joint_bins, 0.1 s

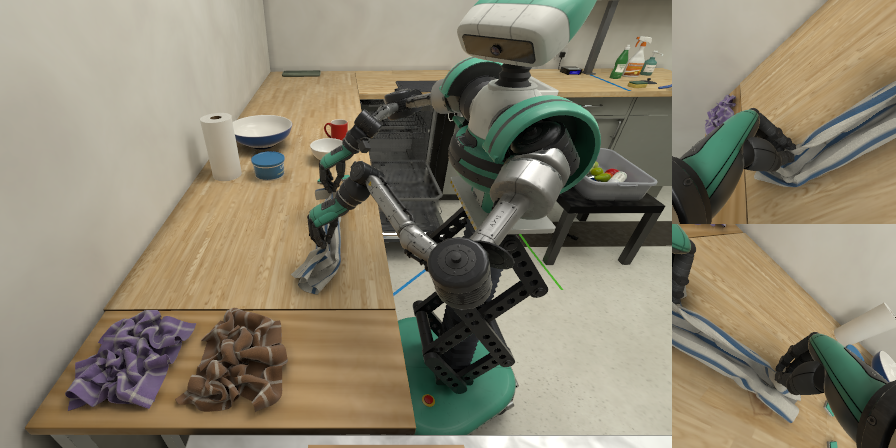R joints 60 52 -69 128 38 -84 68, 429 -114 1018, -1 0 -100, 100 4 -1, 0, tips 17 44 124, 21 56 125, 4 50 126, -12 48 122, -28 50 109. L joints 54 46 -68 122 30 -84 70, 448 101 983, 0 0 -100, -100 -2 0, 0, tips 15 -37 126, 25 -48 125, 5 -49 126, -13 -47 122, -27 -49 109. Torso joints 353. Base. Camera 397 856 1557, 2 -82 -57, -100 -2 -1

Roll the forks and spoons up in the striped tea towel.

125 131 127 134 126 127 131 0 128 128 128 128 128 128 128 128 128 128 128 128 128 128 128 126 130 127 133 126 126 131 0 128 128 128 128 128 128 128 128 128 128 128 128 128 128 128 128 128 128 128
